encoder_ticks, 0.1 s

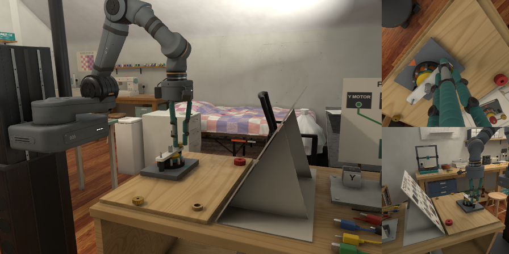R joints -48 49 18 115 -14 55 168, 478 111 91, -1 0 -100, 7 100 0, 25. Torso joints 729. Base. Camera 891 -716 330, -40 90 -20, 92 40 -2
1499,2611,2252,3357,1884,2678,3956,25,729,0,0,2048

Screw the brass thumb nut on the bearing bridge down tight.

1500,2609,2252,3355,1883,2679,3951,40,729,0,0,2048
